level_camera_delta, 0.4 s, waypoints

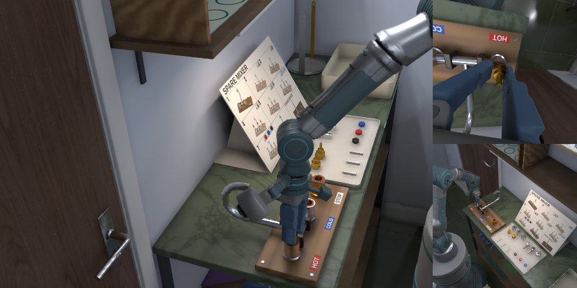R 107 831 858, -5 99 -11, -54 -11 -84, 24. Base. Camera 924, -4 55 84, 100 8 0

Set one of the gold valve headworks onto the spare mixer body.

R494502510501613501477 B500500500
